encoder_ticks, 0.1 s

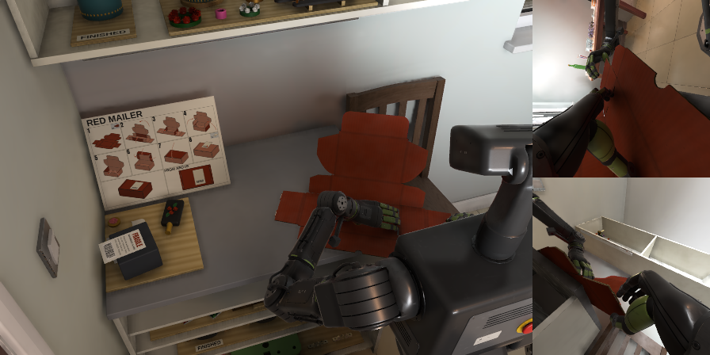R joints -19 1 30 93 131 -75 -125, 361 -256 788, 87 45 -20, 8 27 96, 31, tips 15 24 124, 21 70 125, 4 70 125, -12 69 122, -27 72 109. L joints 35 17 -46 93 68 -65 -89, 466 -43 779, 49 -31 -81, 51 86 -2, 96, tips 15 37 105, 21 -130 107, 4 -130 108, -13 -131 105, -30 -124 84. Torso joints 364. Base. Camera -335 487 1794, 72 -19 -66, -29 -96 -3
1829,2061,2394,3103,3542,1200,622,31,15,24,124,21,70,125,4,70,125,-12,69,122,-27,72,109,2450,2247,1528,3109,2823,1307,1039,96,15,37,105,21,-130,107,4,-130,108,-13,-131,105,-30,-124,84,364,0,0,2048

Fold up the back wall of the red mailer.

1830,2061,2393,3103,3542,1200,622,24,15,28,124,21,66,125,4,66,125,-12,63,122,-27,67,109,2448,2246,1518,3105,2806,1308,1039,96,18,37,105,29,-125,111,4,-130,108,-13,-131,104,-31,-125,84,363,0,0,2048
